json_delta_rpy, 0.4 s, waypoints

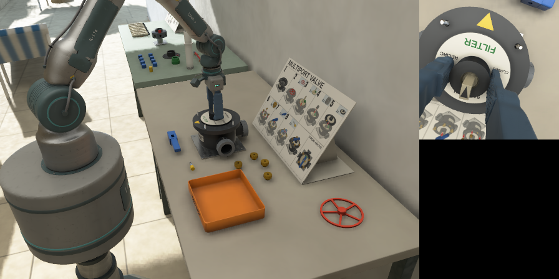R 499 244 130, 0 0 -100, -12 99 0, 51. Base. Camera 311 -936 749, 12 84 -53, 98 -17 -5

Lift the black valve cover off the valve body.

{"arm": {"position": {"x": -0.8, "y": 3.4, "z": 64.8}, "rotation": {"roll": 0.0, "pitch": -0.1, "yaw": 0.0}, "grip": 0.46}, "base": {"forward": 0.1, "left": -0.1, "turn_left": 0.0}}
